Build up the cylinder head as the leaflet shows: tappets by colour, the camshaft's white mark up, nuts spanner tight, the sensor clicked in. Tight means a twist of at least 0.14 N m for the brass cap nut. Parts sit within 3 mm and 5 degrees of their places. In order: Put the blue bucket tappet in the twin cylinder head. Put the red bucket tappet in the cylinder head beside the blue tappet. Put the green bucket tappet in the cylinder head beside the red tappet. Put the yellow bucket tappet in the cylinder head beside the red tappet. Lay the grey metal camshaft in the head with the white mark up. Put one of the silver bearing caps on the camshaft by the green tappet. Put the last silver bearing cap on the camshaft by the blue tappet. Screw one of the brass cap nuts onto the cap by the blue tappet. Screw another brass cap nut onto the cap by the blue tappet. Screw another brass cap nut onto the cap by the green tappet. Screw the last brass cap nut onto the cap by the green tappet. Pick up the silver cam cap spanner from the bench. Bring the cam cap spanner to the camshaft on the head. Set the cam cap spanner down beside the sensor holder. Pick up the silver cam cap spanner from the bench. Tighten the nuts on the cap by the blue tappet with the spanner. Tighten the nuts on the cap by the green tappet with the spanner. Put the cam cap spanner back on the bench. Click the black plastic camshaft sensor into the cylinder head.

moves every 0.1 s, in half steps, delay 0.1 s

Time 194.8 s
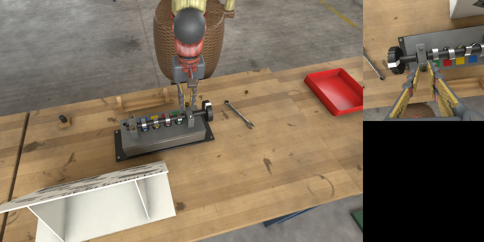C554 R504641372500600500401500485019e505494444

R498498504500426500500
R498498504500388500500
R497498503502374501500
R497496503501372503500
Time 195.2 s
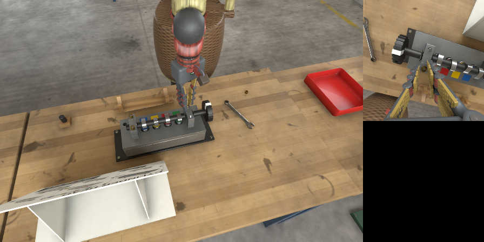C554 R504641372500600500423500436019e505494444

R499496502499372502500
R499496502500372500500
R498496504500370500500
R497496503500370500500
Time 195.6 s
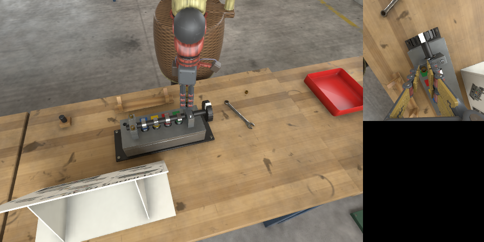C554 R504640372500600500502500400019e505494444

R497498501500372500500
R497498501499372502500
R497498501499372502500
R498496504501372503500
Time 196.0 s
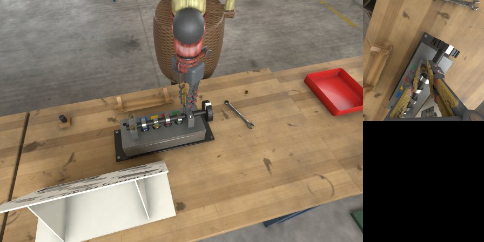C554 R503641372500600500579500439019e505494444

R499496502502372501500
R499496502500372500500
R497496501500372500500
R497496503499370502500
